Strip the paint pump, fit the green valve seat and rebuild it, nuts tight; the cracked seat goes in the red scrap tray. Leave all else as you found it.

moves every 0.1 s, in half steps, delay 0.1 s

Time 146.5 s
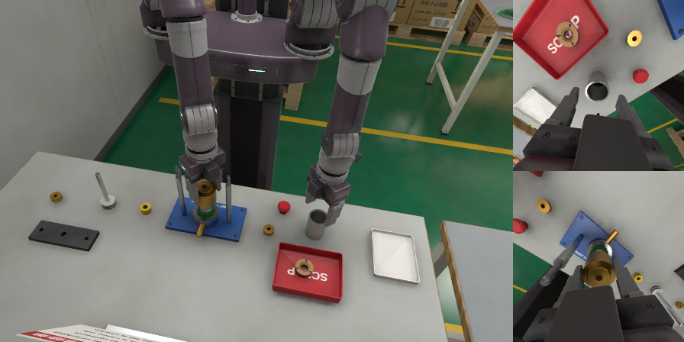C545 R478663394500600500422500437055e470541420 L552670387500600500451500587070e549544402

hold
hold
R500504502 L502506500
R498516501 L502518499
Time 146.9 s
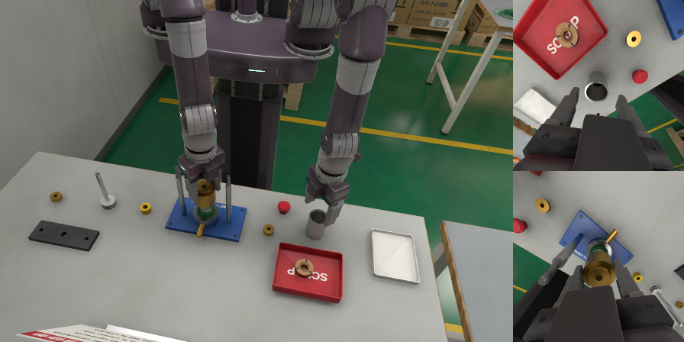C545 R478664394500600500422500437055e470542420 L552670387500600500451500587070e549545402

R498532500 L502528500
R500542500 L500534502
R500534502 L500528502
R499520504 L500518502
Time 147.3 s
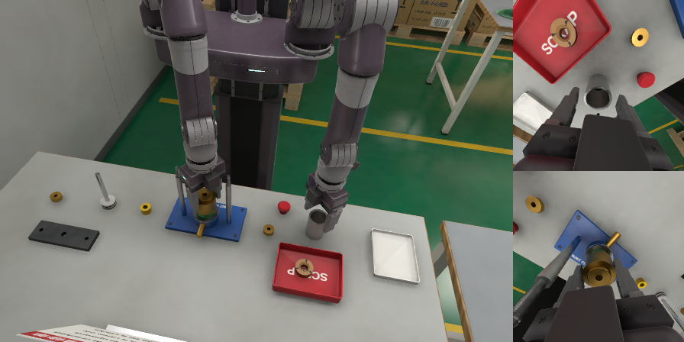C545 R478672394500600501422500437055e471549418 L552677386500600500451500587070e550551400

R497506503498500500500 L499508504
hold
hold
R500498502
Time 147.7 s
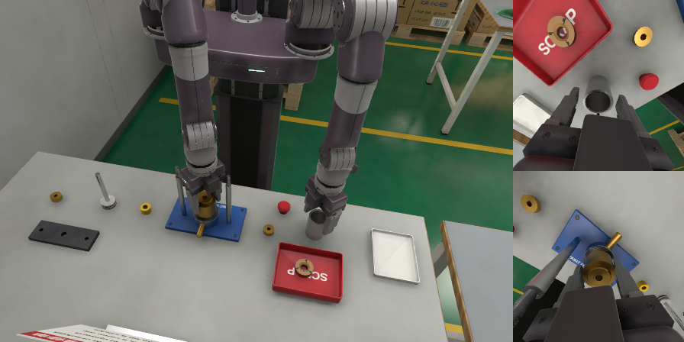C545 R478673394500600500422500437055e471550417 L552678387500600500451500587070e550552400

hold
hold
R498496501
hold
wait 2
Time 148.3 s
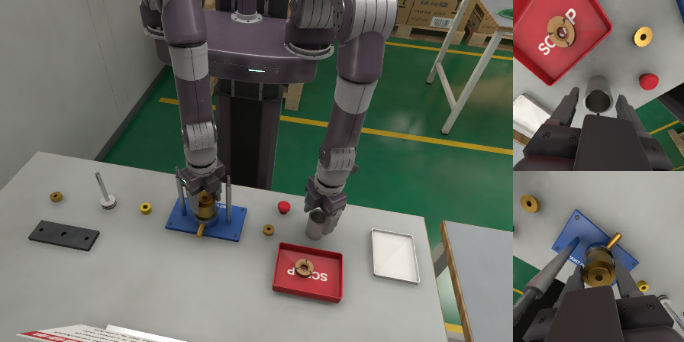C545 R478673394500600500422500437055e471550417 L552678387500600500451500587070e550552400

R500500502500500500519 L500498502498498500460
L500498502498498500460
L498498501500500500460
R499496504 L498494501500500500490
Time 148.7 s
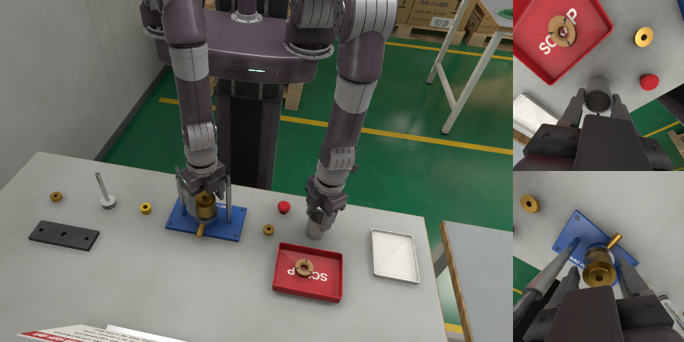C545 R478673394500600500422500437074e471550417 L552678387500600500450500587049e550552400

R499482504 L498482501500500500490
R498460501 L498464501500500500490
R498428501 L493436502
R497404505 L484412506
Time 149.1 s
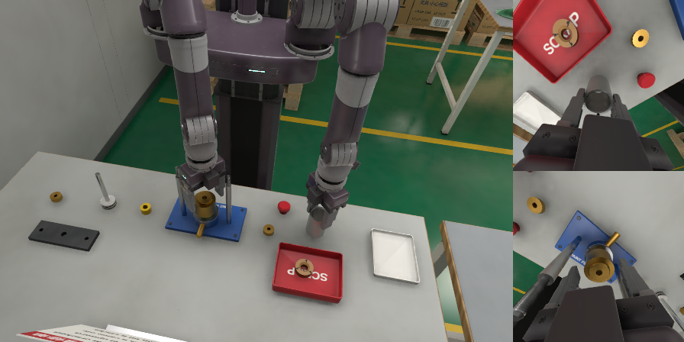C545 R478665394500600500422500437074e470543420 L552671387500600500450500587049e549546402

R492392506 L472400505
R480390507500500500460 L459402506
R454402509 L447408507
R429422513 L435416507
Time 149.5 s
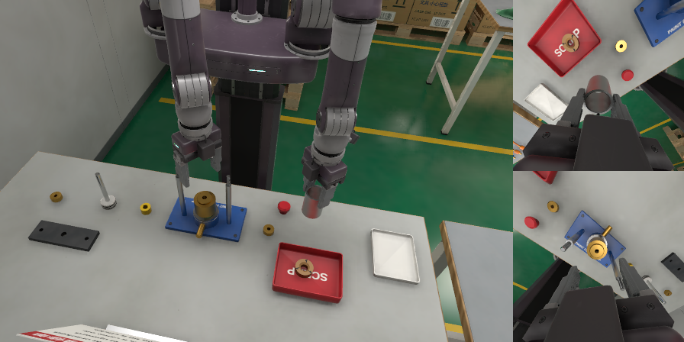C545 R475645395500600499422499437059e467529427 L545653388500600500450500586049e545532408

R407454518 L424426508
R392482521 L416432508
R388504522 L411440509
R388516520 L407446510
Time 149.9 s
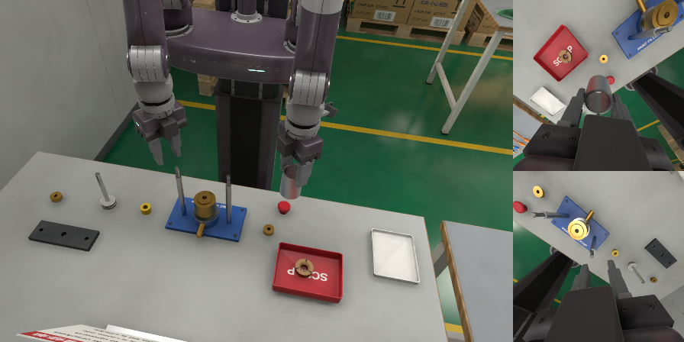C545 R455637398501600499422500437034e455519433 L529638389501600500450500586049e535519418

R390526520 L404454511
R390532520 L403458511
R392536521 L400464512
R394540521 L399468510
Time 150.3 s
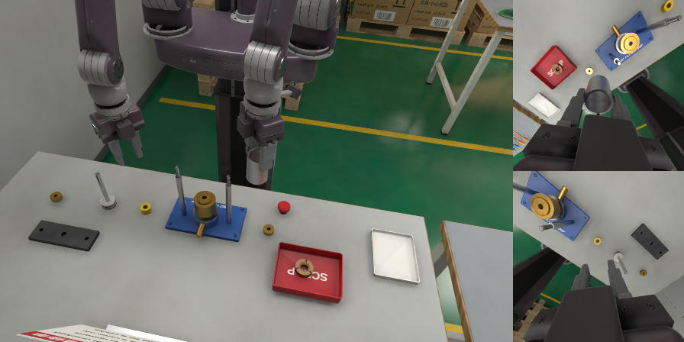C545 R429644403501600500422500437034e436523431 L505628391501600500450501586049e522513427

R400546521 L398478512
R409550519500500502500 L398490512
R437546511 L411514509
R468536506 L428540507
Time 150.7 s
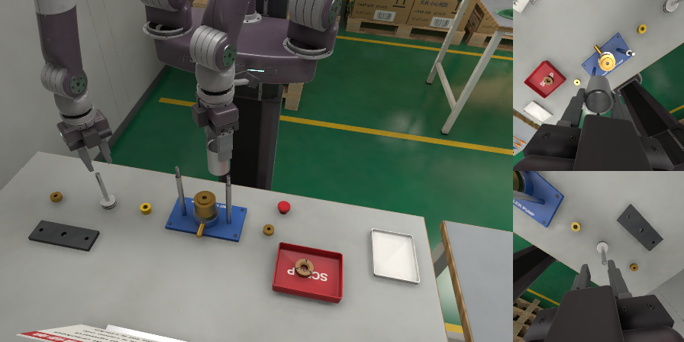C545 R412653406501600500422501437034e424530430 L487626393501600500450501586049e514514429

R489520503 L460570504
L487586503
R503498503 L499578504
L501560502
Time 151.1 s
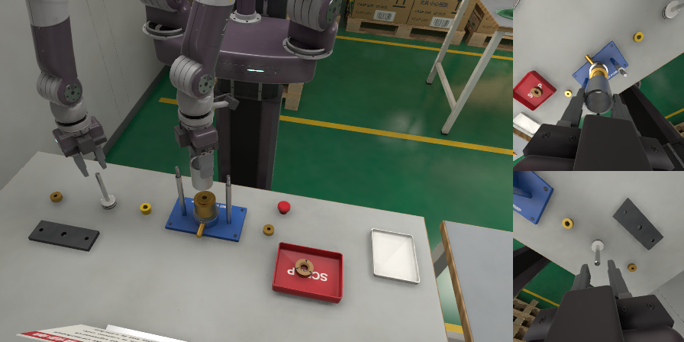C545 R409657406500600500422500437034e421534429 L479644393500600500450500587049e503528422

L501540502
L501524502
L501510502
hold
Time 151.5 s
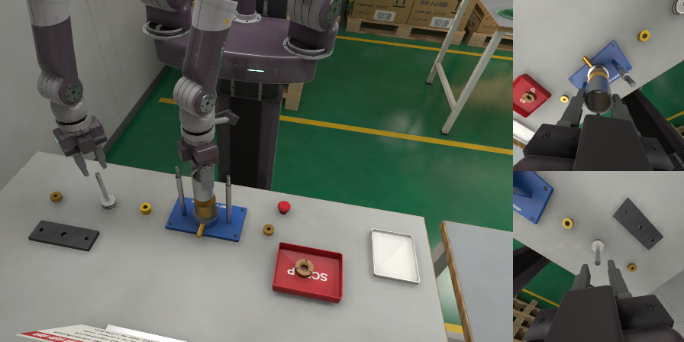C545 R409657407500600500422500437034e421534429 L479651393500600500450500587049e501532420

hold
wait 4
R504498501 L504496501
R506498501
L504496501
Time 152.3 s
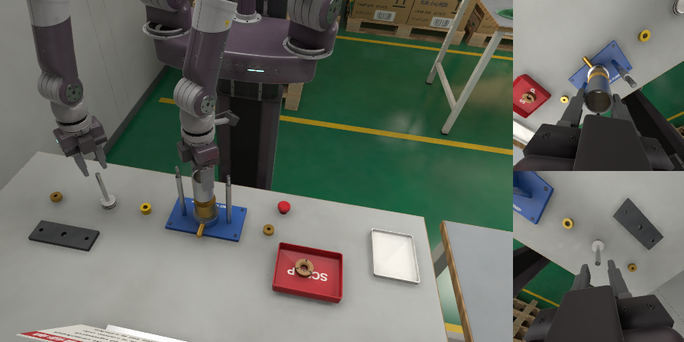C545 R409657407500600500422500437034e421534429 L479651393500600500450500587049e501533420

hold
hold
R504510501 L503502503
R504524501 L503508503
R504536501 L503512503
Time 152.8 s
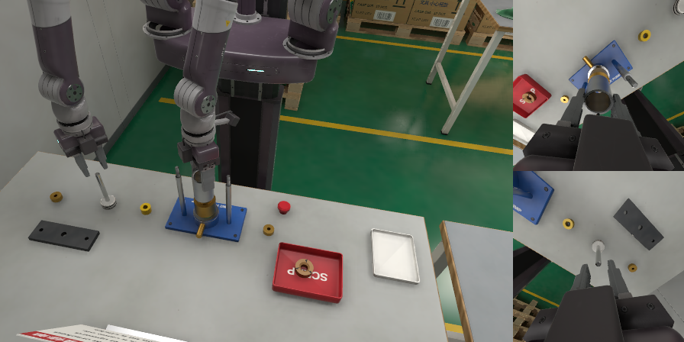C545 R410659407500600500422500437034e421536427 L479652393500600500450500587049e501534420

R502542500 L504514501
R501536502 L502512500
R501522502 L501508502
R501508502 L503504503
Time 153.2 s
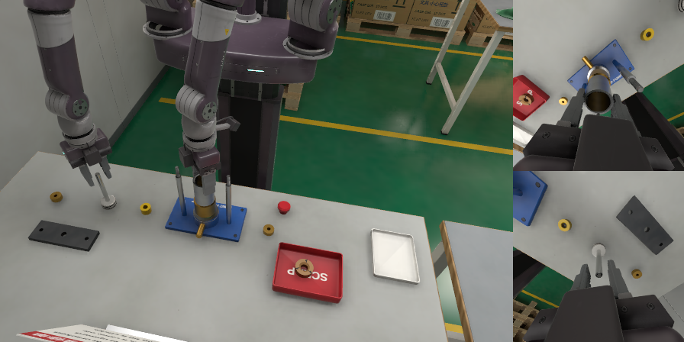C545 R410667407500600500422500437034e419543425 L479655393500600500450500587049e500536419

hold
L503500503500502500500
R502498500
hold
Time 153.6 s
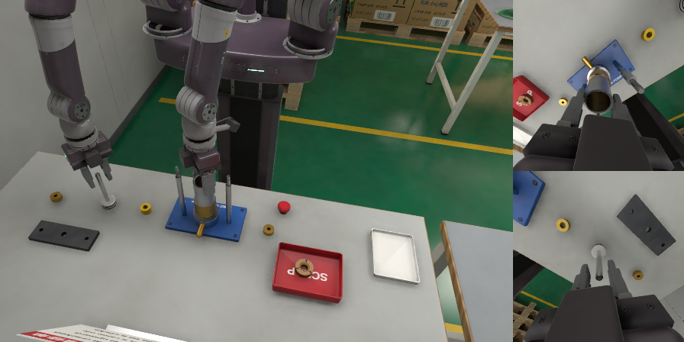C545 R410668407500600500422500437034e419543425 L479655393500600499450500587049e500536419

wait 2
L501496502
hold
L502496500
hold
R504498501500500500466 L502500500500500500521
R502498500
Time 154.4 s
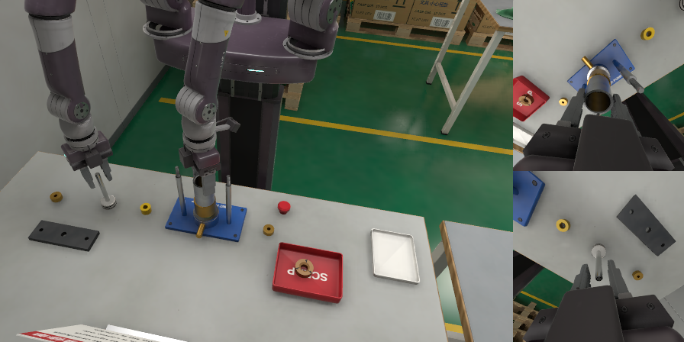C545 R410668407500600500422500437034e419543425 L479655393500600500451500587049e500536419

L501502502
hold
R502492500 L504494501
R502478500 L504480501
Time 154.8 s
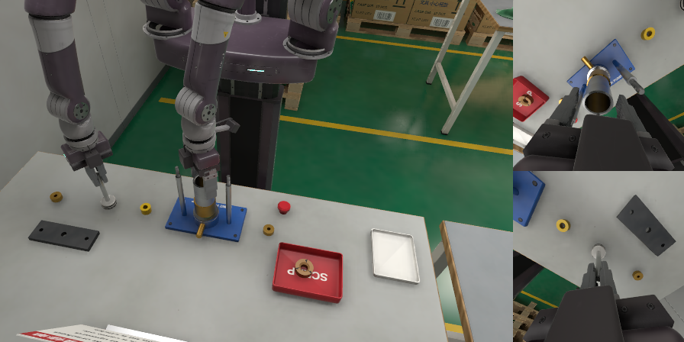C545 R410668406500600500422500437011e419543425 L479656393500600500451500587070e499536419

R506454501 L501462502
R514424501 L501440502
R525404500 L512430501
R540398496 L536442496
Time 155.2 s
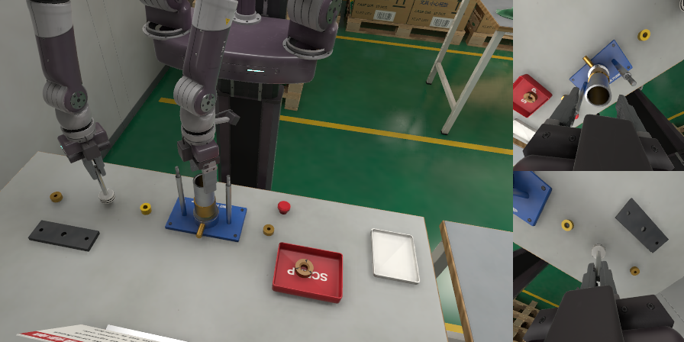C545 R411656406500600500422500437011e424531430 L479646393500600499451501587070e503527422

R555404493 L560462490500502500472
R569412488 L582478483500506500500
R580420487 L595494482500506500500
R585428488 L599508481500506498500
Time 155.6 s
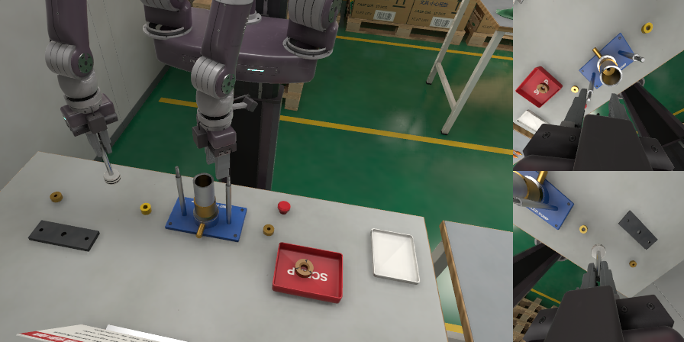C545 R423636404500600500422499437011e436516437 L493639391500600500453500588042e514522421

R592434488 L597524483500506498500
R594438486 L588544485500506500500
R598444487 L575562488499508498500
R600450486 L558580490499508498500
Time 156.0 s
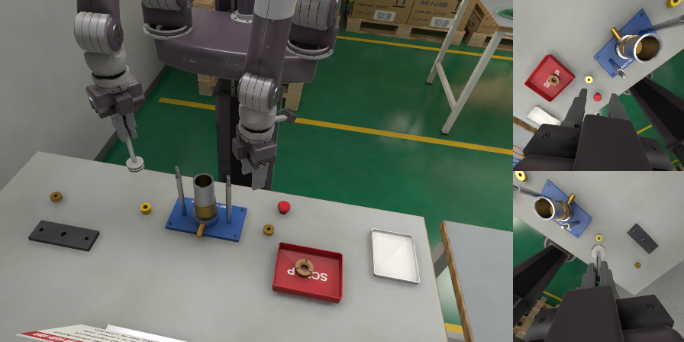C545 R440624401499600500422499437011e445510442 L511644387499600500456499590042e522524416

R603456484 L539592493498506500500
R603462484 L523598497498506500500
R602474486 L515598499
R596494487 L508596502498504500500
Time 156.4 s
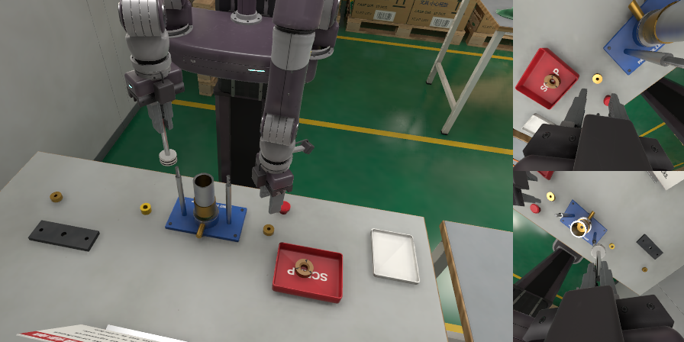C545 R464614397499600500422499437011e457507446 L520666385500600500462500592042e525544404

R579518489 L504586501
R545540495 L500560502
R518548500 L499536504
R504538501 L499514504
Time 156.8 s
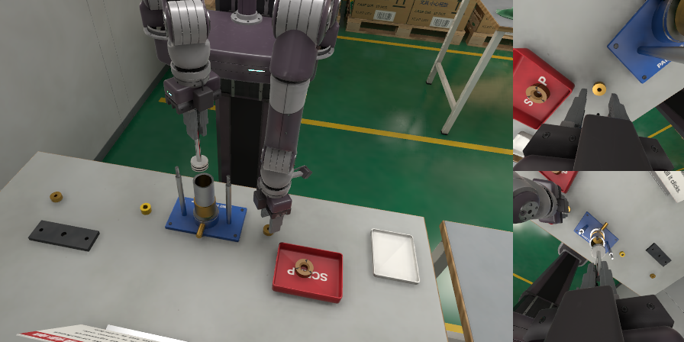C545 R477620394500600500422500437011e464512440 L521682385500600500463500593042e524557400

R500522502
R499510504
hold
hold
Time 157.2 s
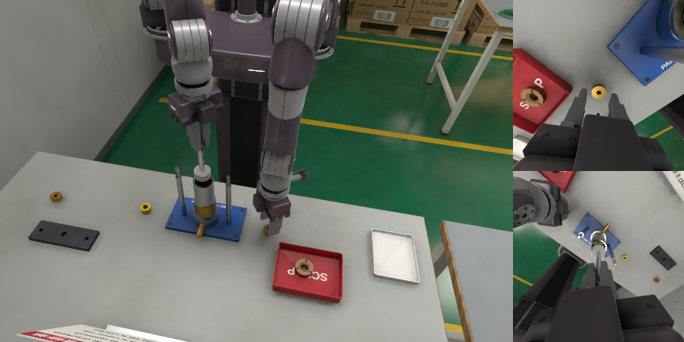C545 R478624394500600500422500437011e464514439 L521683385500600500463500593042e524557400

hold
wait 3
L498498501
hold
L498498501
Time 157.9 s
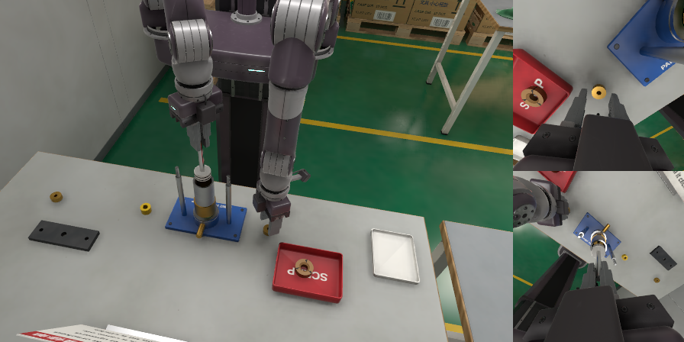C545 R478624394500600500422500437011e464514439 L521683385500600499463500593042e524557400

R498498501
hold
hold
R500502502
R500506502
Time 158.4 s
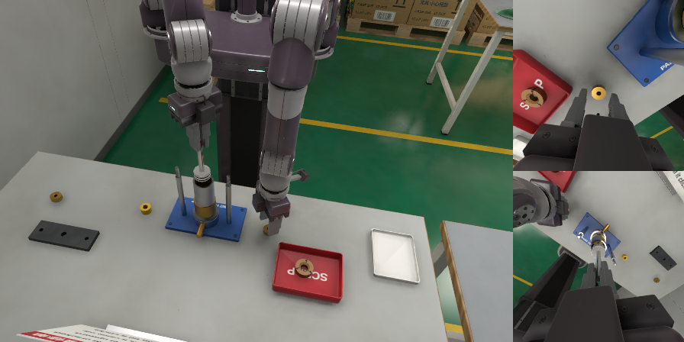C545 R477624394500600500422500437011e464514438 L521683385500600499463500593042e524557400

R500510502
R500514502
R500514502
R500510502
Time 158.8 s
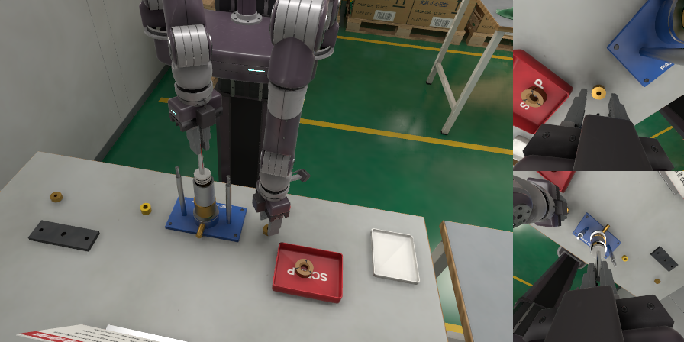C545 R477627394500600500422500437011e464516437 L521683385500600499463500593042e524557400

R500504502
hold
R500498502
hold
hold
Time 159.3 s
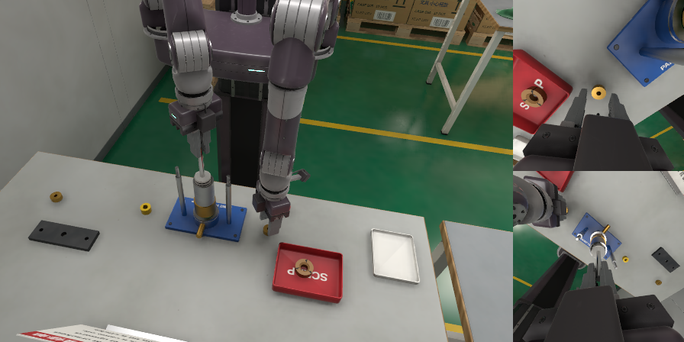C545 R477629394500600500422500437011e465517436 L521683385500600499463500593042e524557400

R500510502
R500524502
R499538504
R500544502
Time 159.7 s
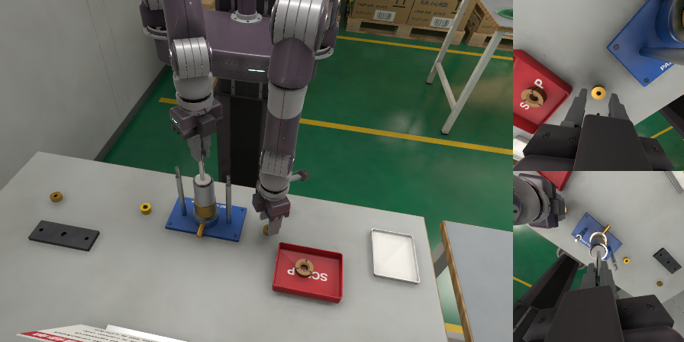C545 R477632394500600500422500437011e465518435 L521683385500600499463500593042e524557400

R500544502
R500538502
R499528504
R499516504
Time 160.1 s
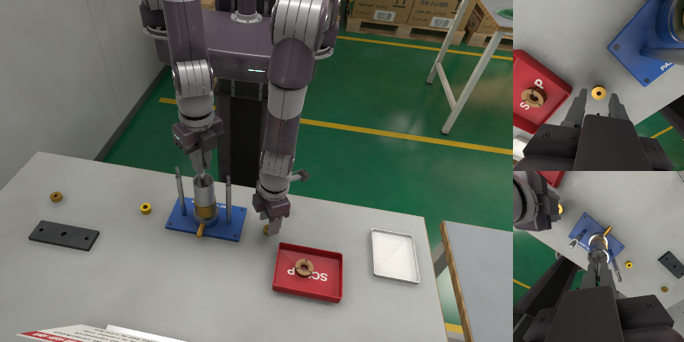C545 R477643394500600500422500437011e467526429 L521683385500600499463500593042e524557400

R500506502
hold
hold
hold
hold
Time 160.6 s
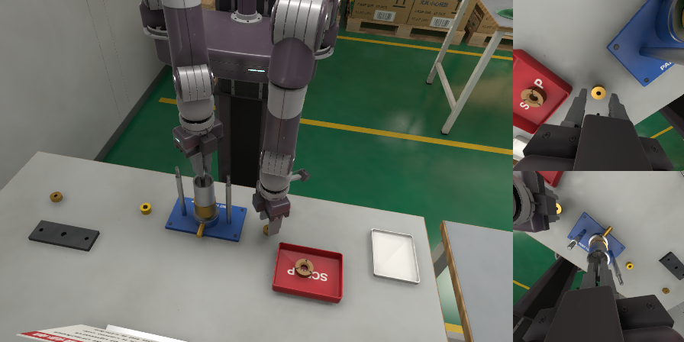C545 R477643394500600500422500437011e467526429 L521683385500600499463500593042e524557400

R500500502502498500523
hold
R500500502500500500500
hold
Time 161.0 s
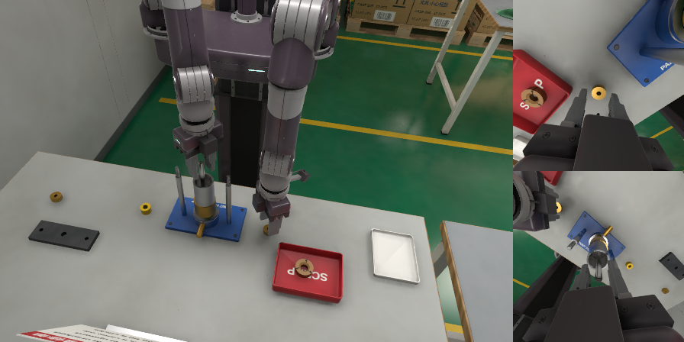C545 R477644394500600500422500437034e467527429 L521683385500600499463500593042e524557400

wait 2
R500490502
R500476502
R491458502500496500500
R475440500500492500500
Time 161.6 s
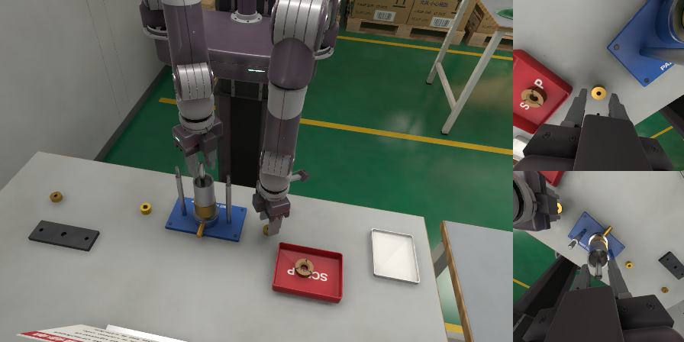C545 R477642394500600500422500437034e467525430 L521683385500600500463500593042e524557400

R452446494500488500500
R424472490500484500500
R409504486500484500540
R403526484500482500540
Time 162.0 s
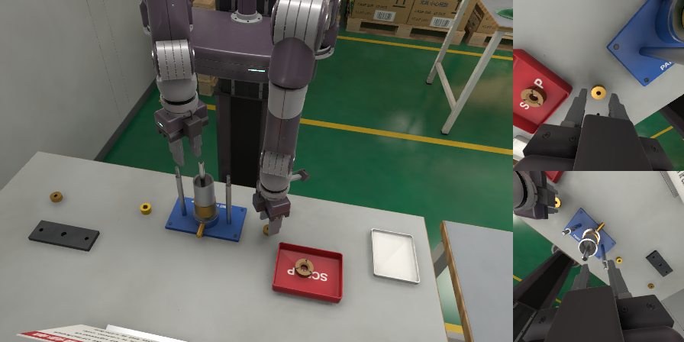C545 R465632392500600500429500429037e457519432 L521683385500600499463500593042e524557400

R403538484500480502524
R406544487500480502500
R410548488500480502500
R410552488500480502500
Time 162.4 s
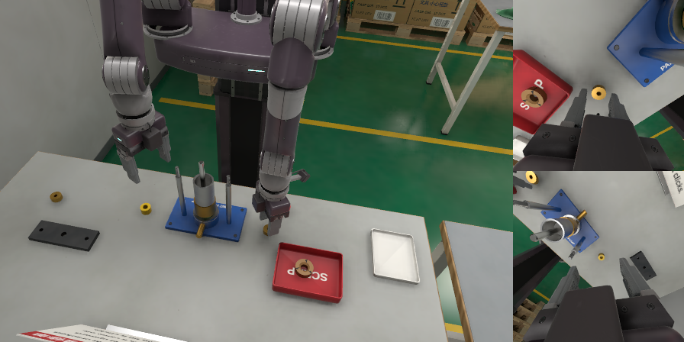C545 R447639389501600501439501421076e448524428 L520683385500600499463500593042e524557400

R411556486498480501500
R411558486498478501500
R412558489500478502500
R414558489500480502500
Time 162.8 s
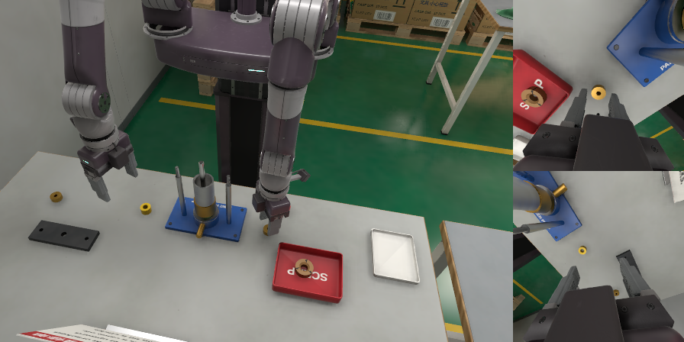C545 R428651386501600500452501412076e436534422 L520683385500600499463500593042e524557400

R417558488498480501500
R417560488498480501500
R418562488498482501500
R418564488498482501500
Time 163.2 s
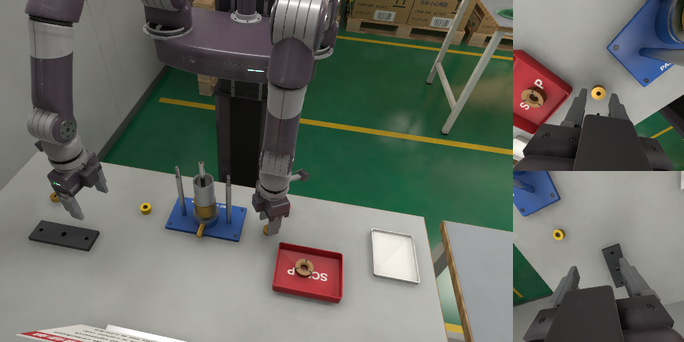C545 R408666383501600501467501406076e421552418 L520683385500600499463500593042e524557400

R422564489498482501500
R428566491500484502500
R444558492500488502500
R468544496
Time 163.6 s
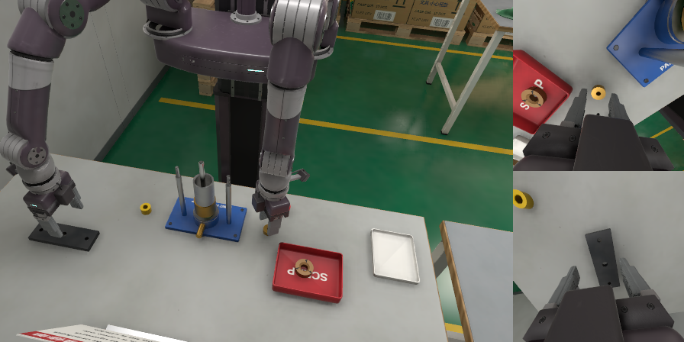C545 R393678381501600501478501402076e413565417 L520683385500600499463500593042e524557400

R488526499497498503500
R498510501
hold
hold
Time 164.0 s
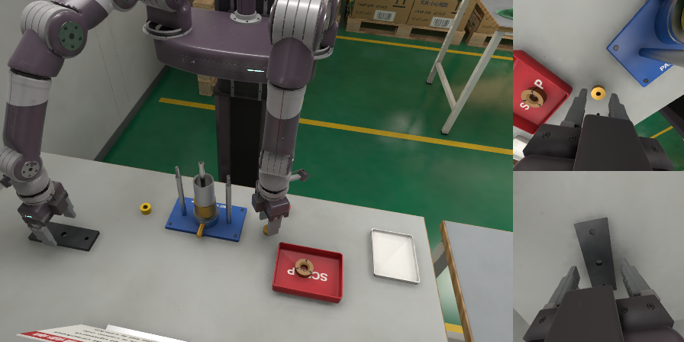C545 R389685380500600500481500402076e411573418 L520683385500600499463500593042e524557400

hold
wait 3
R504498501
hold
hold
